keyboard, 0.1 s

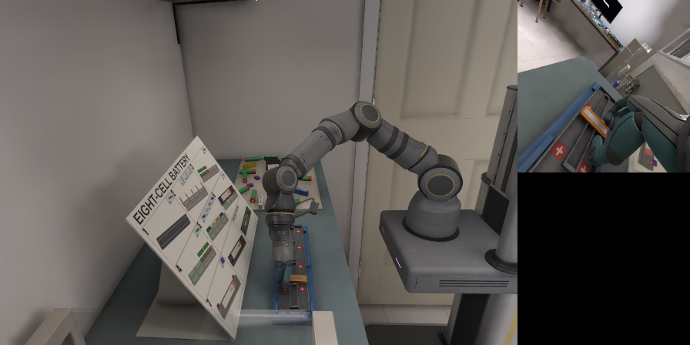R 29 507 561, 0 100 0, -11 0 -99, 17, tips 14 19 91, 14 60 92, 5 36 63. Base. Camera 1389, -2 41 91, 100 6 0

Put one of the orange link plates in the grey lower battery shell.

> d1 f1 x8
